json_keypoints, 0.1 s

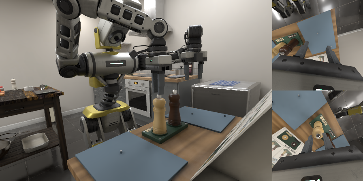R 418 2 183, 0 0 -100, -96 29 0, 33. L 378 279 204, 0 0 -100, 40 92 0, 60. Base. Camera 792 -356 284, -81 56 -19, 58 81 -5
{"right": {"points": [417.7, 1.7, 303.2, 443.3, -6.3, 183.2, 392.2, 9.4, 183.1]}, "left": {"points": [378.6, 278.6, 323.8, 394.0, 315.2, 203.8, 362.1, 242.2, 203.8]}, "base": [0.0, 0.0, 0.000]}

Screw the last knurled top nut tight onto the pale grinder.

{"right": {"points": [419.9, -23.2, 316.2, 458.8, -34.2, 196.2, 381.3, -12.6, 196.1]}, "left": {"points": [378.5, 278.4, 323.9, 394.0, 315.0, 203.8, 362.0, 242.0, 203.9]}}
